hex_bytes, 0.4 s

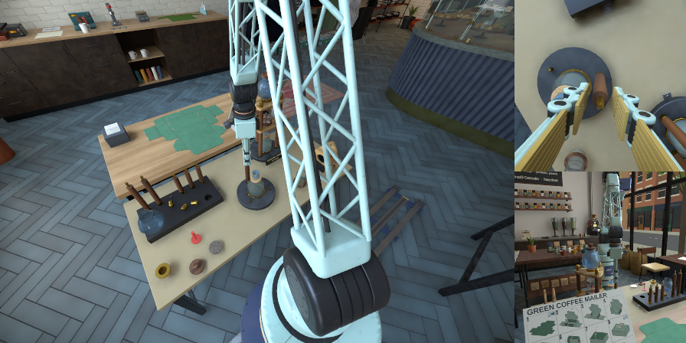R -51 645 661, 0 100 0, -12 0 99, 38. Base. Camera 1581, 0 75 66, 100 0 0

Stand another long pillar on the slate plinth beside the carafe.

8107FB56A800800800C8E800800800
